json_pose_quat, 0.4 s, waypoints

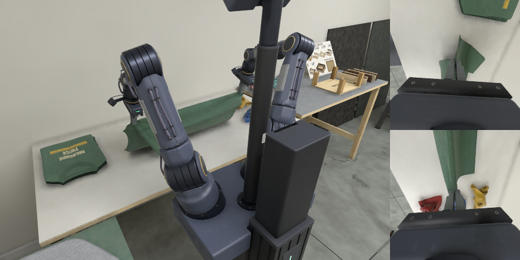R 520 -416 1076, 31 0 -95, 95 1 31, 3. L 513 214 1076, 32 0 -95, 95 1 32, 3. Base. Camera -470 478 1589, 74 -44 -50, -52 -85 -3
{"right": {"position": [0.520, -0.416, 1.076], "rotation": [0.112, 0.693, 0.703, 0.113], "gripper": 0.003}, "left": {"position": [0.513, 0.214, 1.076], "rotation": [0.113, 0.695, 0.701, 0.114], "gripper": 0.003}, "base": [0.000, 0.000, 0.000]}

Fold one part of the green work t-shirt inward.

{"right": {"position": [0.498, -0.414, 1.126], "rotation": [0.160, 0.684, 0.694, 0.161], "gripper": 0.000}, "left": {"position": [0.490, 0.216, 1.126], "rotation": [0.158, 0.686, 0.692, 0.159], "gripper": 0.000}}
